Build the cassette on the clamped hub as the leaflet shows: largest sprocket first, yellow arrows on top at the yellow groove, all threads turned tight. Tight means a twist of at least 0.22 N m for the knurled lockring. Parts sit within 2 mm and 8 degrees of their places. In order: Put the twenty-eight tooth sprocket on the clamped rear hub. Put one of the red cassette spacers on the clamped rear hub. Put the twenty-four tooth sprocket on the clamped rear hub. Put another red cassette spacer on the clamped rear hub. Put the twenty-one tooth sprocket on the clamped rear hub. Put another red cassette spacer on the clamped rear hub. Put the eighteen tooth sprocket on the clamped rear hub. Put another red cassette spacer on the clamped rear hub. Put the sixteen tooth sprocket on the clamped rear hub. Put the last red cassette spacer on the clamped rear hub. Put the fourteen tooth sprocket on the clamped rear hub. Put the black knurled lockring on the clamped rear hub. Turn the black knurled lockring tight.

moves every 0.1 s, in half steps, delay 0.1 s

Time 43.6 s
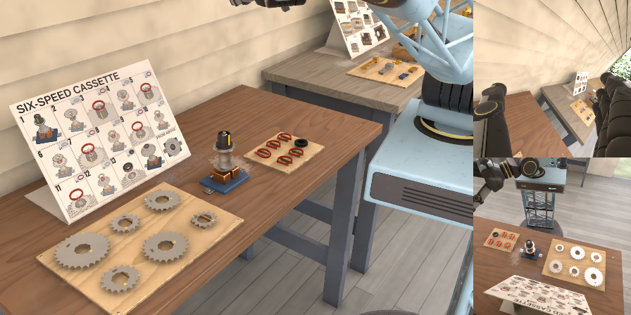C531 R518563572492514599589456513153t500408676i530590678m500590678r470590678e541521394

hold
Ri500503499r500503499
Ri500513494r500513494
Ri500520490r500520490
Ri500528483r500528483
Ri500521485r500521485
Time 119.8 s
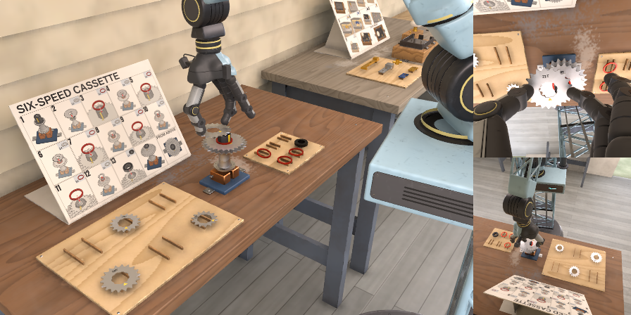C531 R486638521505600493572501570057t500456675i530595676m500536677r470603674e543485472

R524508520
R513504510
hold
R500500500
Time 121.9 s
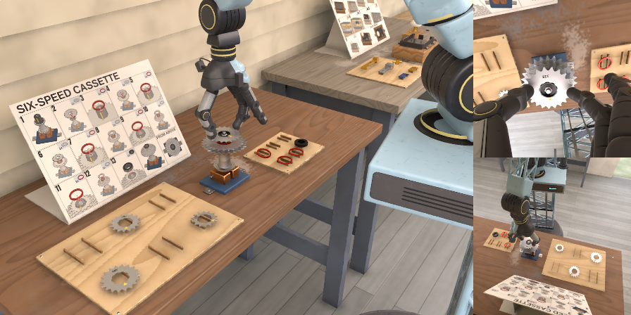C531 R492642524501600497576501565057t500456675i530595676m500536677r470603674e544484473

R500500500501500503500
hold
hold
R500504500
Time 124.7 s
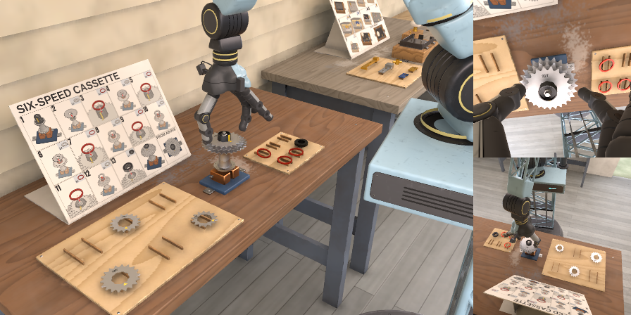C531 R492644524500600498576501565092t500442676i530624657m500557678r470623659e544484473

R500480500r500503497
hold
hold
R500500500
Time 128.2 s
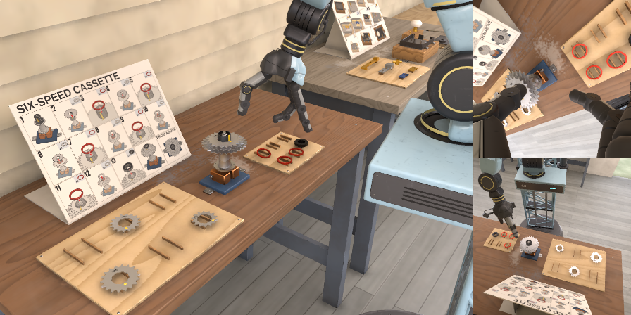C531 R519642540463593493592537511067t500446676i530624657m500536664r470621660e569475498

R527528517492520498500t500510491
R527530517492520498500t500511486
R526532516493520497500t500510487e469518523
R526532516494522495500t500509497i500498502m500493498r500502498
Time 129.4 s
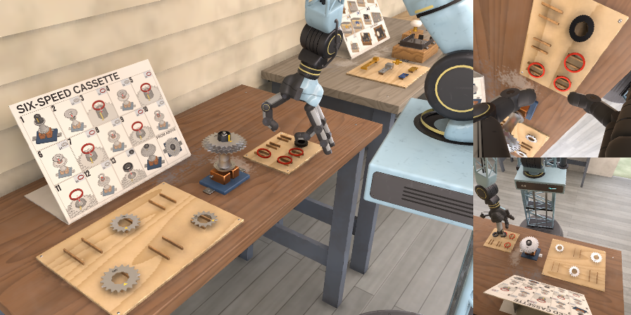C531 R535662550474597496591522465049t500463658i530625656m500535660r470625657e552487512

R522532514499522484500
R522534514499522482500
R522532514499522482500
R518528513501520483500
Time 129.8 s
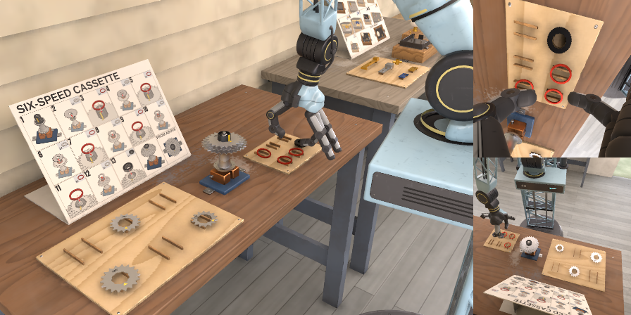C531 R539668553484599497587513452048t500464658i530625656m500535660r470625657e546491513

R515522511502518481500
R510516507502516481500
R505510504503510484500
R502504501
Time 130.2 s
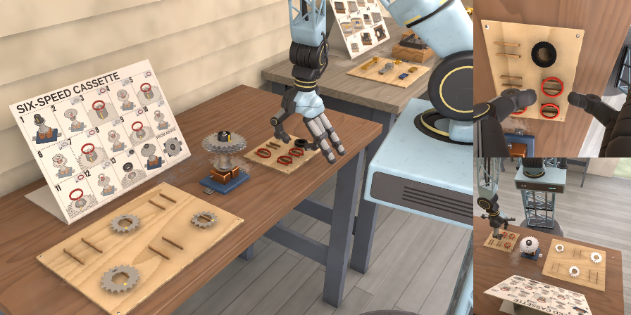C531 R543673555498600500580502440048t500464658i530625656m500535660r470625657e534499507

hold
hold
hold
hold
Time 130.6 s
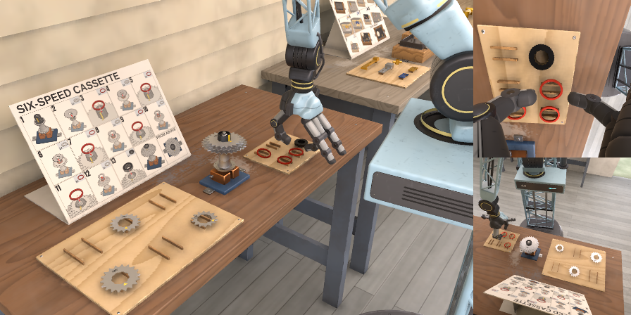C531 R543673555500600500580500439048t500464658i530625656m500535660r470625657e533499506

hold
R498502499
hold
hold
hold
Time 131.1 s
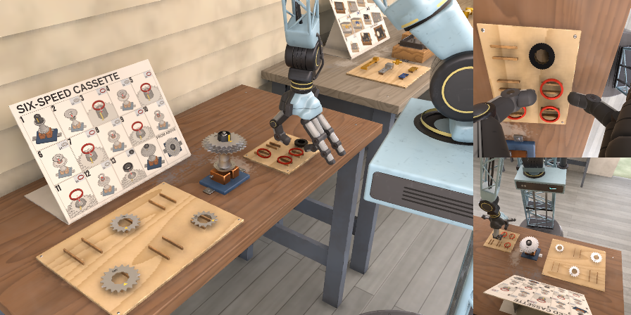C531 R543674555500600500580500439048t500464658i530625656m500535660r470625657e532499507

R500508500
R499516502
R499520502
R499518502
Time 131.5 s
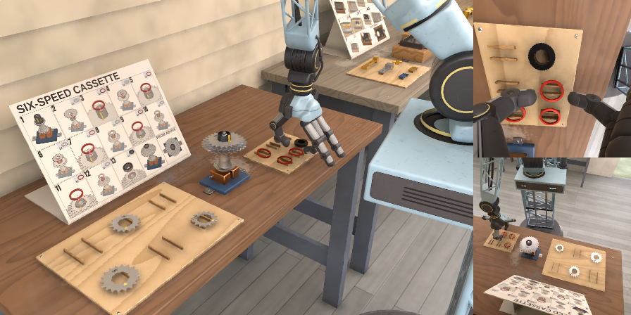C531 R543676555500600500580500440048t500464658i530625656m500535660r470625657e532501509

R500512500
hold
hold
Rt500501500m500498500
Rt500504500m500495500
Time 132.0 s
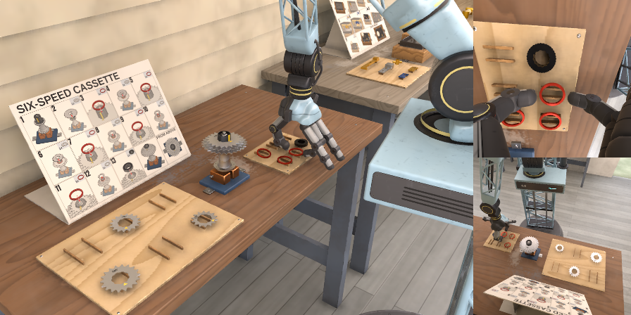C531 R543678555500600500580500440048t500464658i530625656m500535660r470625657e531502510

hold
Rm500495500
Rt500504500m500495500
Rt500505500m500495500
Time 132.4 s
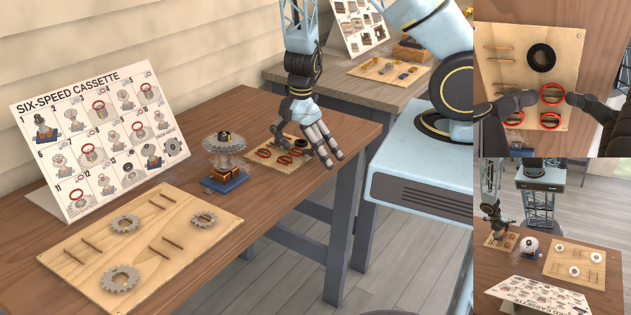C531 R543678555500600500580500440039t500467658i530625656m500529660r470625657e531502510

Rm500495500
Rt500500499i500499501m500498500
Rt500500499i500497503m500498499r500496503
R500500500i500495504r500495505
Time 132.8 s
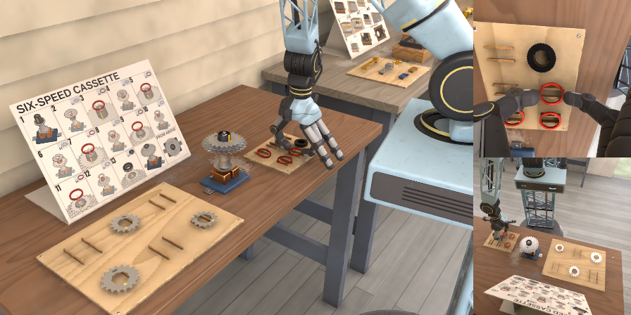C531 R543678555500600500580500440036t500469658i530625657m500528660r470624657e531502510

R500498500i500495504r500493505
R500496500t500502499i500496503m500497499r500493505
R500494500t500502500i500494504r500494504
R500492500i500494504
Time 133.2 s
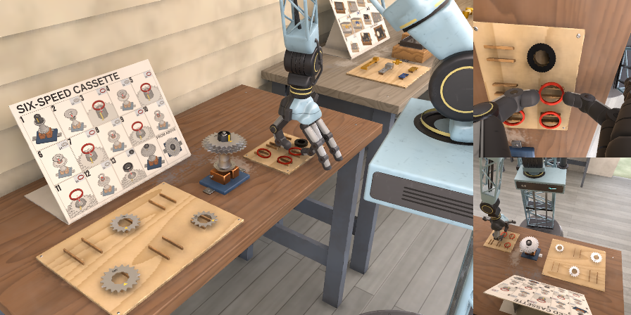C531 R543677555500600500580500440035t500468657i530619662m500527660r470616664e531502510

R500490500r500498502
R500488500i500498502
R500486500
R500488500
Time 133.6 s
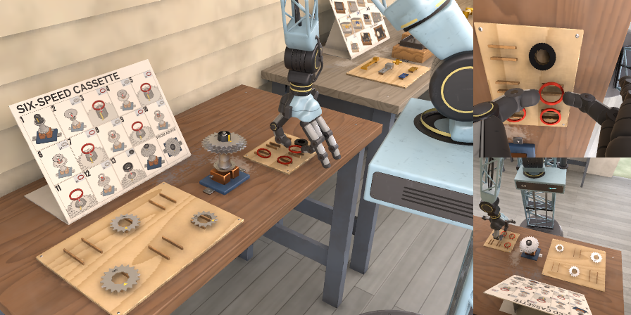C531 R543675555500600500580500440035t500469658i530614666m500527660r470614666e532500507

hold
hold
hold
R502486501
R504468502500498500500
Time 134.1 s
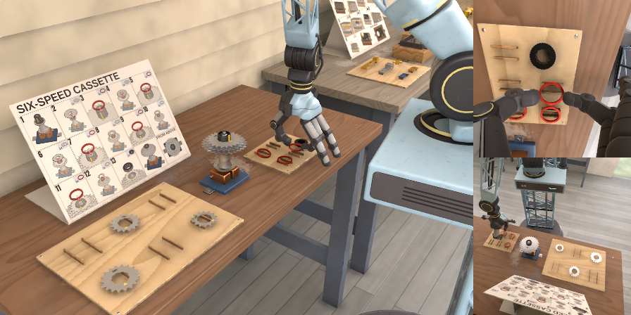C531 R543674555500600500580500440035t500469658i530613666m500527660r470613666e533499506

R507448503498484499500
R511438505498470499500
R516428509497464501500
R519422511499462502500
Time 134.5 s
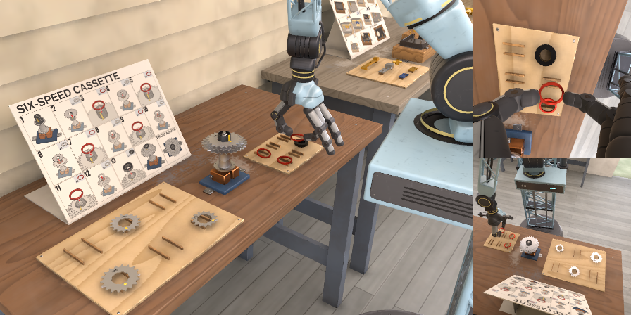C531 R544663556500600500587500452035t500469658i530613666m500527660r470613666e540491499

R516418507500462500500
R507420503498462499500
R486428492498462499500
R463440479498462499500
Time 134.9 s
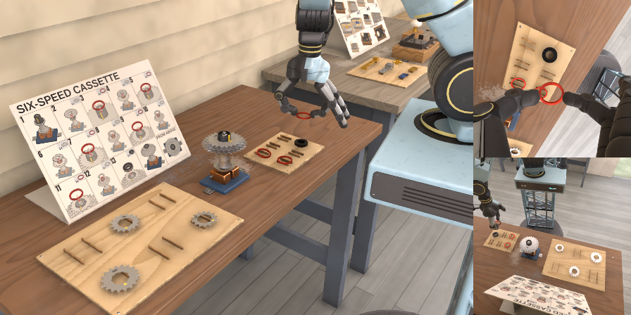C531 R547648558499600499597501474035t500469658i530613666m500527660r470613666e550483493

R443460465499462497500
R431478459499462497500
R427492458498462499500
R428498456497462501500
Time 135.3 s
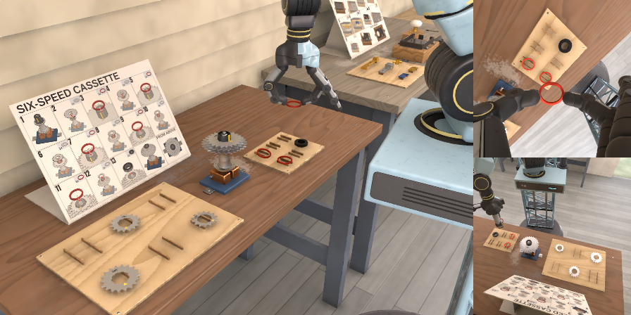C531 R536638552501600498600499501035t500469658i530613666m500527660r470613666e556478483

R428502456497462501500
R428504456499462502500
R428502456499462502500e482508476
R429502454498462499500e480510477
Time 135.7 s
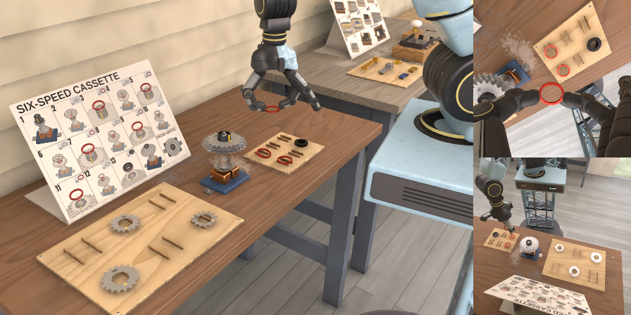C531 R519639541501600497595499532035t500469658i530613666m500527660r470613666e553480477

R428504456498462499500e478512481
R427506458498462499500
R429508459499464502500
R430512457499462502500
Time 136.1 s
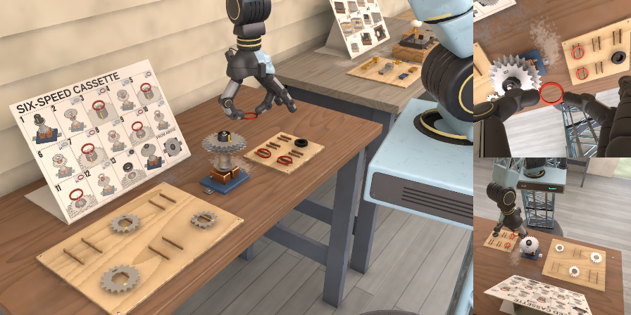C531 R504639532504600497582499557035t500469658i530613666m500527660r470613666e547483473

R440514464497462501500
R452514471498464499500
R467514481500478500500
R480512486
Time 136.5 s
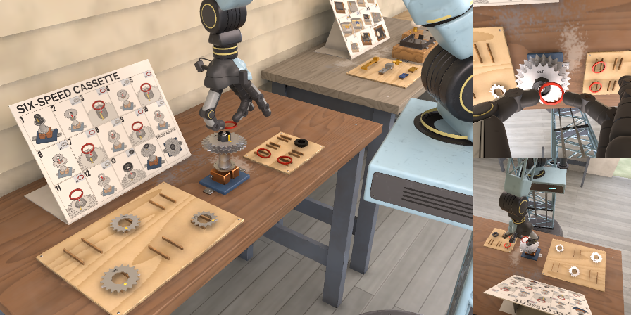C531 R493642525505600497566499575035t500469658i530613666m500527660r470613666e543485472

R490508493499500502500
Rt500502499m500498500
hold
hold
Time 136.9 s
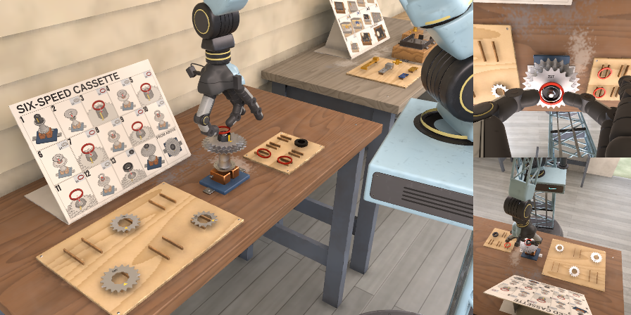C531 R490644523504600497564499577035t500469658i530613666m500527660r470613666e541486472

hold
hold
R501498503
hold
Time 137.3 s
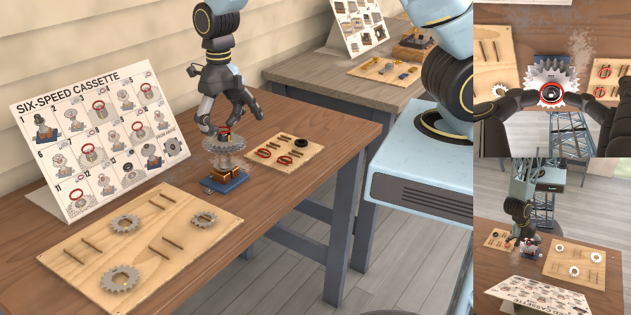C531 R490644523504600497564500577035t500469658i530613666m500527660r470613666e541486472

hold
hold
R502504496508500510500
R503506493514500517500
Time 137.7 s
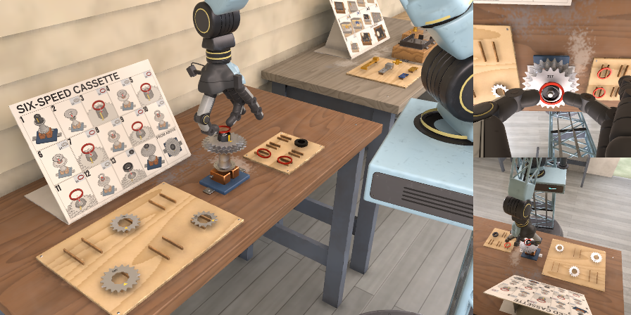C531 R490644524504600498564500577035t500469658i530613666m500527660r470613666e541486472

R508506493511500514500
R504506495506500507500
R503508499
R503504499
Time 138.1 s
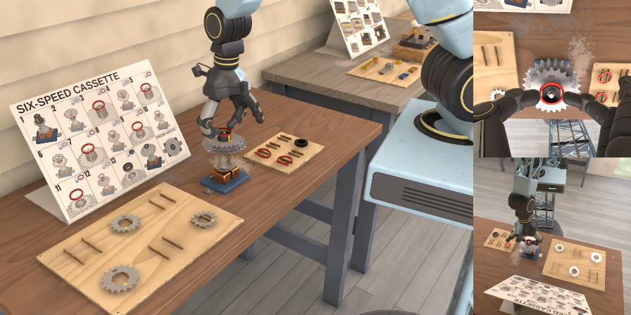C531 R491645523495600504564500577035t500469658i530613666m500527660r470613666e545484471

R503502499
hold
R503502499
R503502499
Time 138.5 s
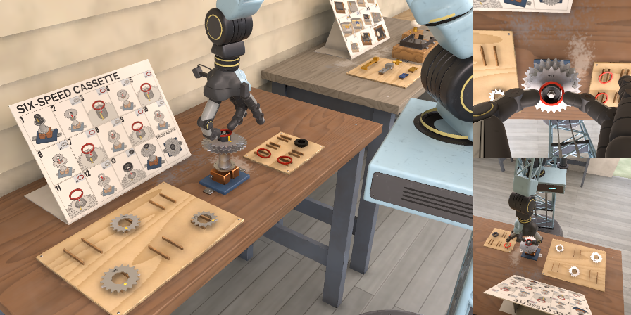C531 R491646523495600505564500577035t500469658i530613666m500527660r470613666e545484471

R503502499503500503500
R500502500505500504500
R500502500505500504500
R500504500503500503500
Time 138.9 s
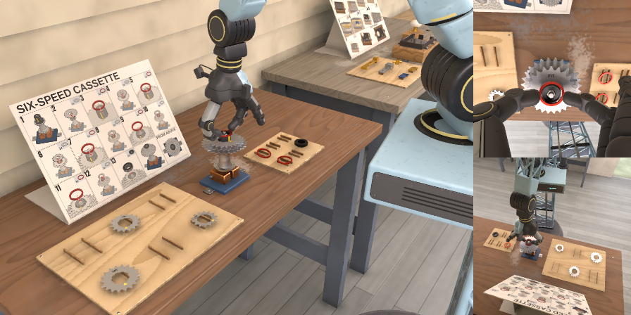C531 R492646522493600507564499577035t500469658i530613666m500527660r470613666e546483471

hold
hold
hold
hold
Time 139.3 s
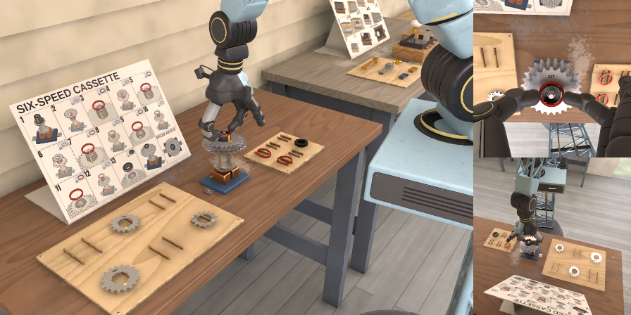C531 R491647522492599507564500577035t500469658i530613666m500527660r470613666e546483471

R503500499
hold
R500502500
R500504500
hold
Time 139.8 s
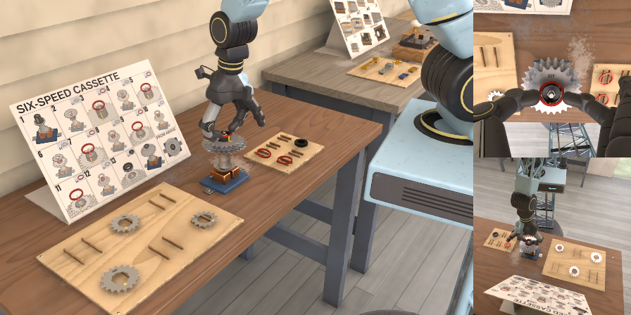C531 R492647522492599507564500577035t500469658i530613666m500527660r470613666e546483471

hold
R501500498510500511500
R503496497517500521500
R503496497514500517500
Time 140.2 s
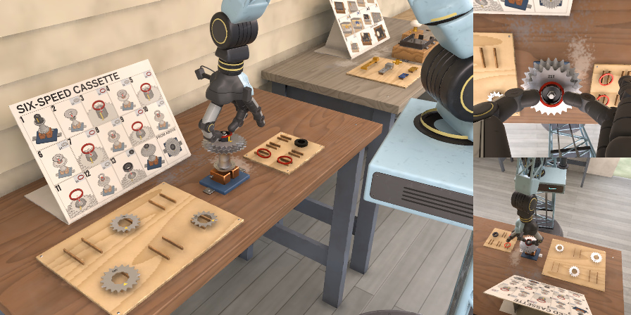C531 R491647522489599510564499577035t500469657i530613666m500527660r470613666e547483471

Rm500496499
R500502500
hold
R504502500
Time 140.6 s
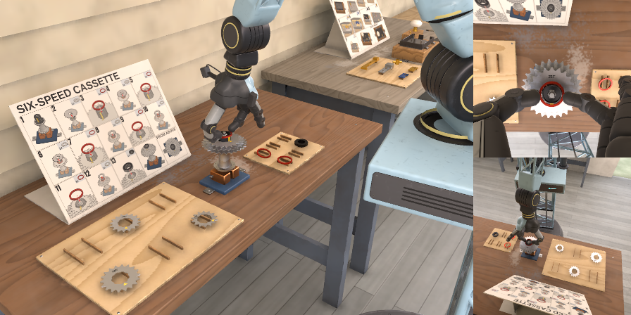C531 R492647522482597516564499577035t500469658i530613666m500527661r470613666e551481471

R503502499502500501500
R500502500503500503500
R500502500503500503500
R500502500503500503500
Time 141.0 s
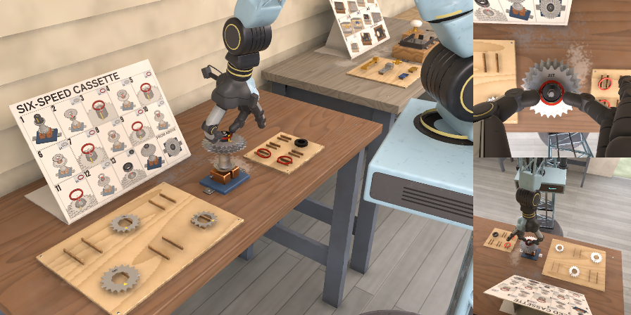C531 R492647522481597517564499577034t500469658i530613666m500527661r470613666e551480471

R500504500503500503500
R500502500503500503500
Rm500497498
hold
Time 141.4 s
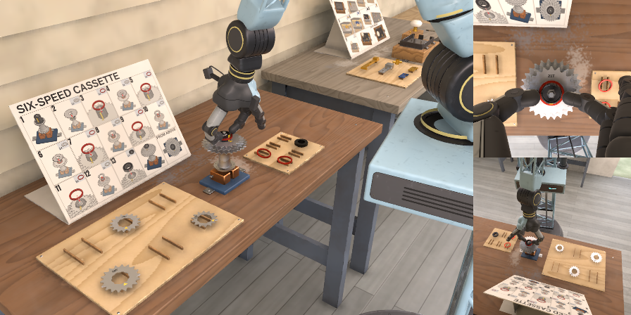C531 R492648522479596519564499577034t500469658i530613666m500526661r470613666e551480472

hold
hold
R499500502
hold
